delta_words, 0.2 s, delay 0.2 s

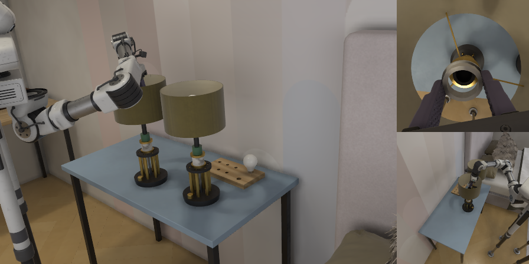R -281 396 1565, 12 96 24, 90 -1 -43, 48. Base. Camera 802, -3 35 94, 100 8 0

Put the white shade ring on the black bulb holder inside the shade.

R left 1 down 25 tipnear 2 ccw 3 tipleft 1 close 10
